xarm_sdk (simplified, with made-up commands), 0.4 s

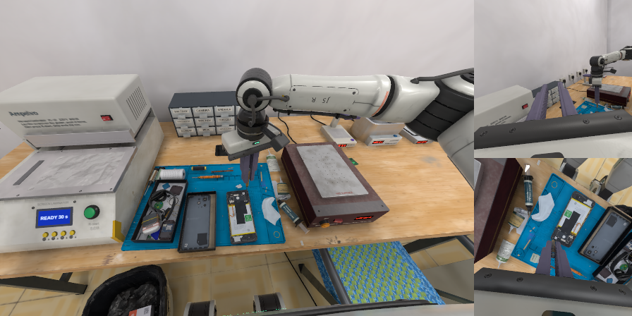R 437 -64 100, 0 0 -100, -34 94 0, 9. L 377 345 354, 73 -68 1, -68 -73 0, 24. Base. Head -5 46. Camera 150 -7 479, 70 -6 -72, -9 -100 0
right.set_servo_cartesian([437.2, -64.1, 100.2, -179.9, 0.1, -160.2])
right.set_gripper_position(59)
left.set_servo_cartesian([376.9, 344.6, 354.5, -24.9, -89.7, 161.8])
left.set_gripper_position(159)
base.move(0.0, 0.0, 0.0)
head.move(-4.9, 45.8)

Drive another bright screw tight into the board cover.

right.set_servo_cartesian([435.8, -64.9, 94.6, -179.9, 0.2, -160.3])
right.set_gripper_position(0)
left.set_servo_cartesian([376.9, 344.6, 354.4, -24.0, -89.7, 160.9])
